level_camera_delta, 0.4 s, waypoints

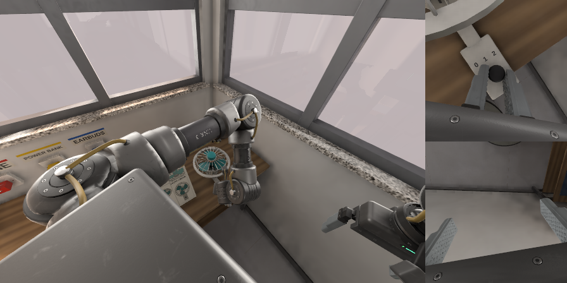R 312 374 56, 0 100 0, -77 0 64, 110. L 68 656 327, 9 88 47, 98 0 -18, 20. Base. Head 40 45. Camera 709, 0 70 71, 100 0 0

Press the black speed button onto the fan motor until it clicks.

R500500500 L500506501499500500480 B500500500
